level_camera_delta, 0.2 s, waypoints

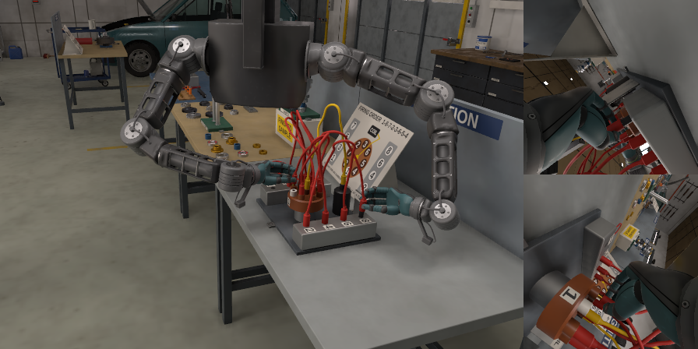R 106 558 1287, 99 13 6, -7 10 99, 10, tips 16 37 124, 20 62 126, 4 62 125, -12 56 121. L 317 591 1182, -100 5 2, -2 0 -100, 13, tips 16 -32 124, 22 -60 125, 4 -60 126, -13 -55 122. Base. Camera 1500, 1 39 92, 100 -2 0

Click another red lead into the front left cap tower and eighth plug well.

R499502500500500500490t504523490i500484495m500492497r500500500 L500500500500500500487t502477491i498515495m500509496r500501499 B500500500
